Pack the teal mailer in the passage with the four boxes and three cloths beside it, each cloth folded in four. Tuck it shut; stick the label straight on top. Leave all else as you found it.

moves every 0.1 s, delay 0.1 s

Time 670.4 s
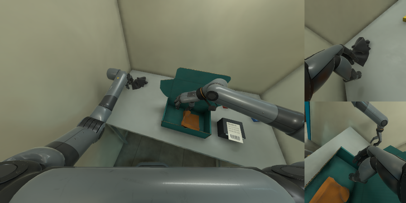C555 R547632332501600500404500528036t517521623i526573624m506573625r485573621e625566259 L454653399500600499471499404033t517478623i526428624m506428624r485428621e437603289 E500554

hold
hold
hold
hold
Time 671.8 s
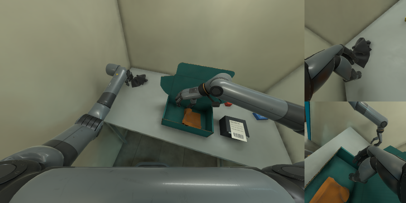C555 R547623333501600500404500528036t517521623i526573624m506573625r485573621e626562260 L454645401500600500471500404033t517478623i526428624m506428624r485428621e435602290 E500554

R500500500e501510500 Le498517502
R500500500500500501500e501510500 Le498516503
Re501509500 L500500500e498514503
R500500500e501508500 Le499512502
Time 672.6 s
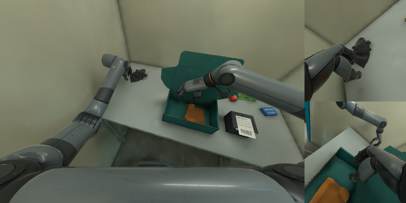C555 R547609333500600500404500528036t517521623i526573624m506573625r485573621e627555259 L454631401500600500472500404033t517478623i526428624m506428624r485428621e434599292 E500554

hold
L500502500t500501500r500501500
L502506504500502500500t500499500
L505510509500504500500t500492499i500504499m500502499r500502500
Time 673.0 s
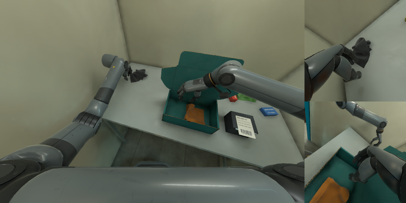C555 R547610333500600500404500528036t517521623i526573624m506573625r485573621e627555259 L454631401500600500471500404034t517478623i526428624m506428624r485428621e434600292 E500554

L506512511500504500500t500499500i500500501m500501500
L506512511500504500500t500491499i500505500m500503500r500502500
L505512511500505500500t500502501i500500501m500501501
L506511511500505500500t500498500i500503499r500502500
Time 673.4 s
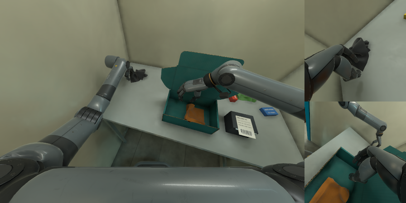C555 R547610333500600500404500528036t517521623i526573624m506573625r485573621e627555259 L457637406500600499465499406025t517472623i526431625m506430624r485430621e436596295 E500554

L506511511500504500500t501490498i499507498m500504499
L505510510500504500500t500499500i500502500m500501500
L503506506t500494499i500504500m500503499
L501502502t499507501i500496501m500500501
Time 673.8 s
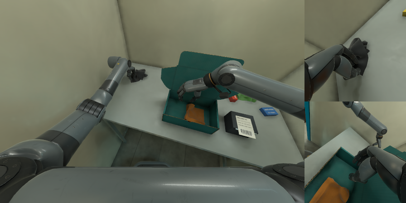C555 R547610332500600500404500528036t517521623i526573624m506573625r485573621e627555259 L459641410500600498459498409018t518468622i525435624m506432624r485432621e440590301 E500554

Lt499506501
hold
L500501500t500503501
L500508500
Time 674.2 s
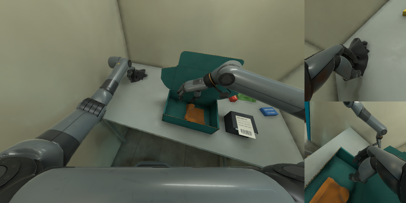C555 R547610333500600500404500528036t517521623i526573624m506573625r485573621e627555259 L459641410500600499459499409025t516474623i525432624m506432625r486432621e440589301 E500554

L500515500
L500513500
L500507500
L500504500
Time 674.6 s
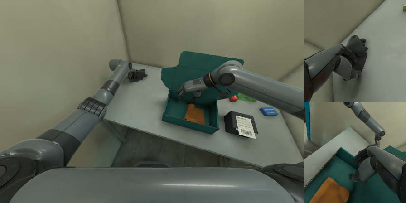C555 R547610333500600500404500528036t517521623i526573624m506573625r485573621e627555259 L459646410500600499459499409026t517474624i525432625m506432625r486432621e441589302 E500554

L500504499
Lm500499500
hold
L500504500
hold
